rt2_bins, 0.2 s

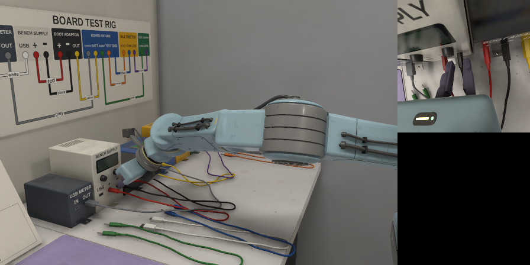R 808 122 57, 71 0 -71, 0 -100 0, 18. Base. Camera 279 797 393, 42 -88 -24, -90 -43 0

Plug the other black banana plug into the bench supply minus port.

0 110 134 141 128 129 139 182 128 128 128
